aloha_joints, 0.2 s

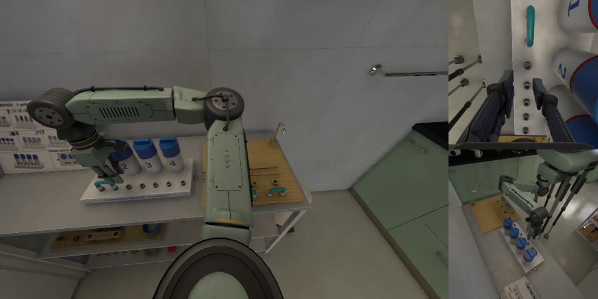R joints 11 107 -81 105 109 -94 6, 562 326 135, 0 -1 -100, 100 1 0, 28. Torso joints 616. Base. Head -5 45. Camera 237 -7 548, 71 -6 -71, -9 -100 0
[0.196, 1.870, -1.413, 1.841, 1.906, -1.642, 0.101, 0.23, 0.616, 0.000, 0.000, 0.000, -0.087, 0.784]

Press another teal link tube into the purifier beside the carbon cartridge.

[0.347, 1.872, -1.369, 1.975, 1.933, -1.645, 0.099, 0.23, 0.616, 0.000, 0.000, 0.000, -0.086, 0.784]
